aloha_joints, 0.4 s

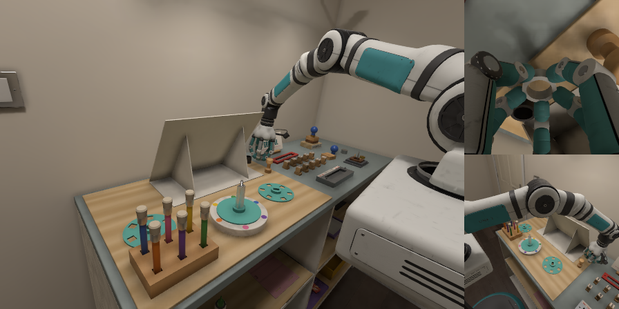R joints 30 67 54 7 60 -112, 681 -325 54, 3 10 -99, 20 98 10, 29, tips 0 -25 145, 21 -7 146, 12 16 145, -13 18 145, -23 -8 146. Torso joints 779. Base. Camera 111 480 420, 64 -69 -35, -71 -70 8
[0.519, 1.177, 0.950, 0.115, 1.042, -1.949, 0.18, 0.000, -0.025, 0.145, 0.021, -0.007, 0.146, 0.012, 0.016, 0.145, -0.013, 0.018, 0.145, -0.023, -0.008, 0.146, 0.779, 0.000, 0.000, 0.000]

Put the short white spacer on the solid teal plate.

[0.587, 1.053, 1.071, 0.103, 1.054, -2.011, 0.09, 0.000, -0.015, 0.140, -0.001, 0.000, 0.134, 0.002, 0.002, 0.135, -0.002, 0.002, 0.135, -0.002, 0.000, 0.135, 0.779, 0.000, 0.000, 0.000]
